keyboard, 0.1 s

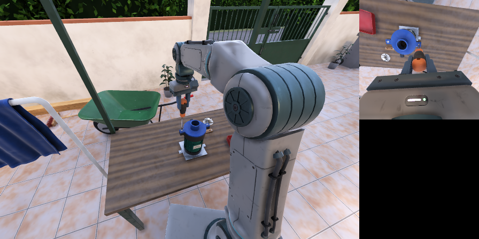R 16 358 492, -1 100 -1, -88 -1 -47, 31. Base. Head 7 42. Camera 750, 0 67 74, 100 0 0

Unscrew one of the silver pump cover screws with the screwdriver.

> a1 e13 x9
